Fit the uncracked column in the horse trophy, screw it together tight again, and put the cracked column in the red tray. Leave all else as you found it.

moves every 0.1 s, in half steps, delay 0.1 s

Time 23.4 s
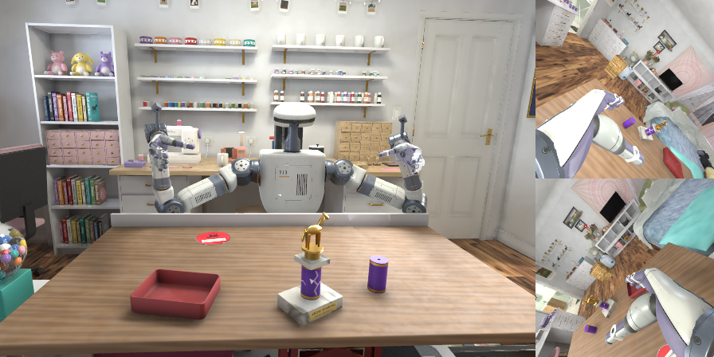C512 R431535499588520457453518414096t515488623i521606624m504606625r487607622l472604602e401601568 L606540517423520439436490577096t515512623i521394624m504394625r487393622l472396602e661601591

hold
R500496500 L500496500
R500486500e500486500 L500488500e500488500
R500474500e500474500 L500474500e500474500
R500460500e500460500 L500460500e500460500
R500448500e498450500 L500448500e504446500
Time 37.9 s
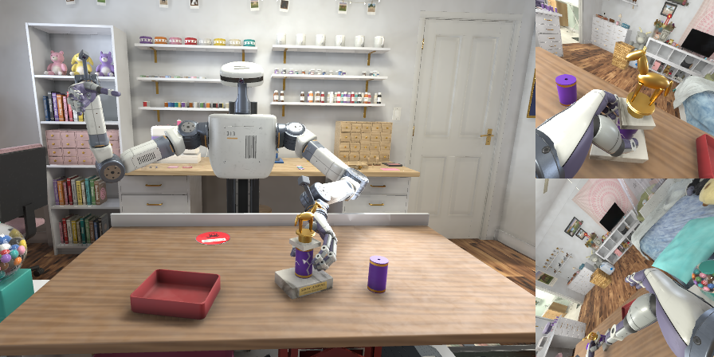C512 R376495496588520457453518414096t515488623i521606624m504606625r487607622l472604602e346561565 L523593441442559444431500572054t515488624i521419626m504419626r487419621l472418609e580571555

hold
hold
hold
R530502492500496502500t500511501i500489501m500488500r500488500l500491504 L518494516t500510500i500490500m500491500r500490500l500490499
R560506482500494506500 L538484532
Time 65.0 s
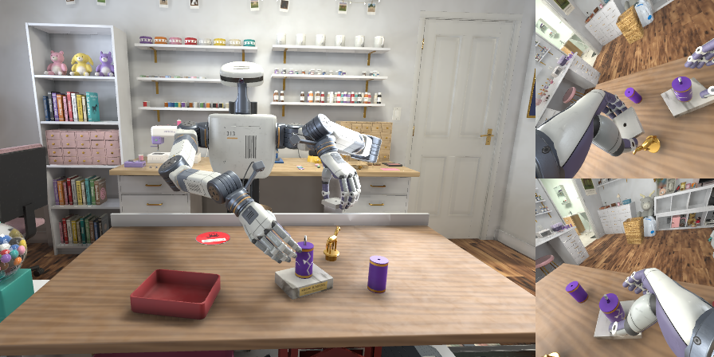C512 R513582438574567512516500401074t515502625i521591626m504592625r487592621l473592608e423557522 L547565471500600500445500583051t514487624i521421625m504421625r488421621l472426609e590536550

hold
hold
R516514502t500511500i500490500m500488500r500487500l500488501
R532528504
R544540508t500510500i500490500m500488500r500488500l500488500
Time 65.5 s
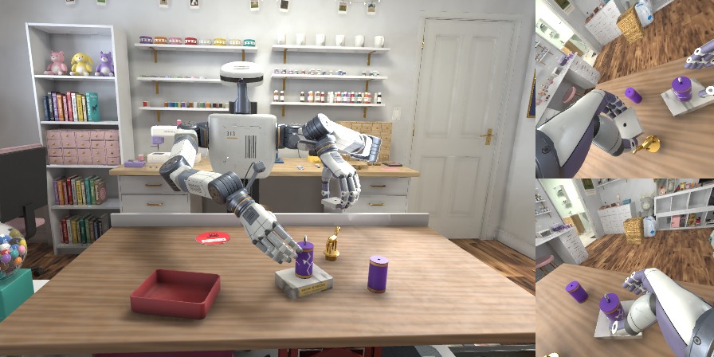C512 R515584439574567512516500401064t515507625i521586626m504586626r487586621l473585610e424557522 L547565472500600500445500583051t514487624i521421625m504421625r488421621l472426609e590536551

R544538506t500509500i500489500m500488500r500488500l500490499e540500508
R528526504t500509500i500488500m500488500r500489500l500495500e526496502
Rt500509500i500489500m500495500r500495500l500495500
Rt500505500r500496500l500496500 Lt501479497m500506499r500502500
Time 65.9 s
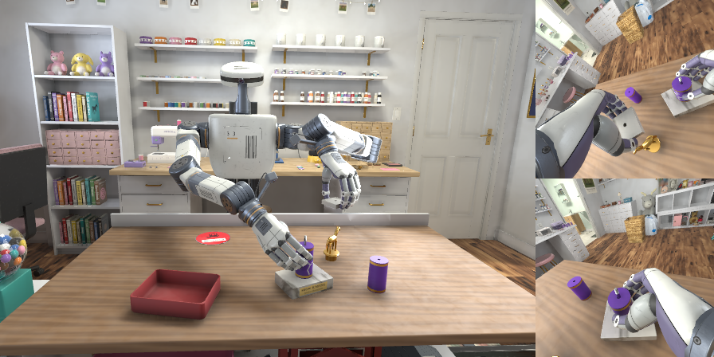C512 R522590440574567512516500401040t515517625i521573626m504572626r487571621l473574609e431557524 L547565472500600500445500583051t514487624i521421625m504421625r488421621l472426609e590536551

Rt500506499i500497499m500498499r500496500l500494500
Rt501513497i500493498m500494498
hold
Rt501515497i500490498m500493499r500498500l500498500
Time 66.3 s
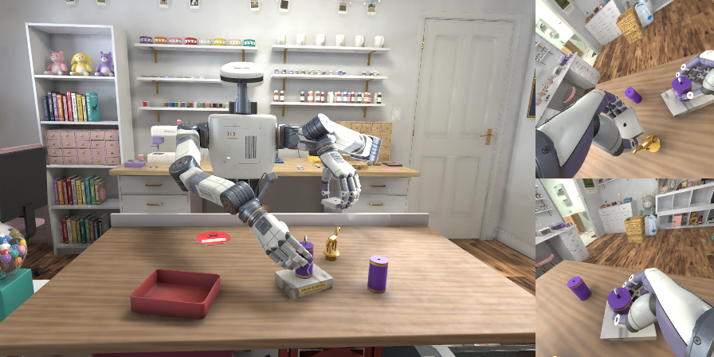C512 R522590440574567512516500401038t515519625i521572626m504572625r487567621l472568609e431557523 L547565472500600500445500583051t515487624i521421625m504421626r488420622l472426609e590536551

Rr500497500l500497500
Ri499490498l500498500
hold
hold
R500472500e490480492
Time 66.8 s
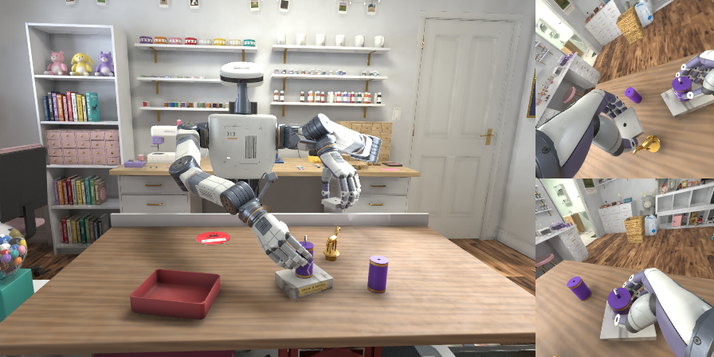C512 R522590440574567512516500401038t515519624i521571626m504571626r487564621l472566609e431557523 L547565472500600500445500583051t515487624i521421625m504421626r488420622l472426609e590536551

R500442500e480456484
R500416500t501516497r500498500e476440480
R500412502
R500410502t501517497i500490498m501493498
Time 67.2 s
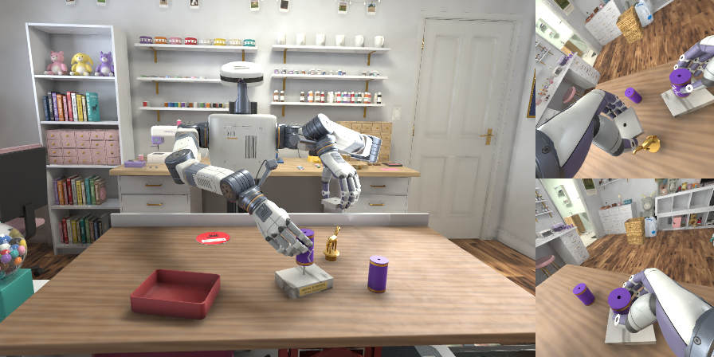C512 R522579440574567512516499401037t515519624i521571626m504571626r487564622l472566609e428551521 L547565471500600500445500583051t515487624i521421625m504421626r488420622l472426609e590536551

R502410500t501519496i500489498
R500408500t501521495i500488497
R492412500502502500500m500492498 Lt502479497
R456446492500512500500
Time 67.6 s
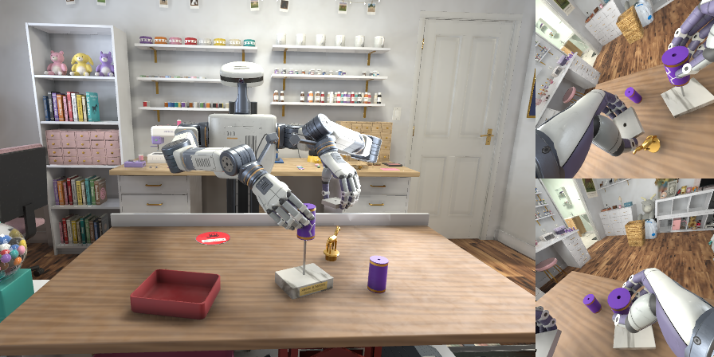C512 R522562440574567512516500401037t515519624i521571626m504571626r487563622l472566609e426541519 L547565471500600500445500583051t515487624i521421625m504421626r488420622l472426609e590536551

R416492481500522500500
R386530475500530500500
R380542473500530498500
R382544475500530498500
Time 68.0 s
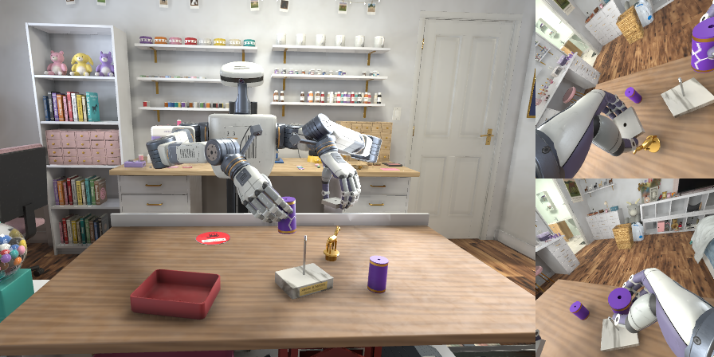C512 R506560436574567501501500400037t515519624i521571626m504571626r487563622l472566609e414538518 L547565471500600500445500584051t515487624i521421625m504421626r488421622l472426609e590536551

R386542475500530500500
R384544477502532500500
R384544475500532500500
R384546475500530500500
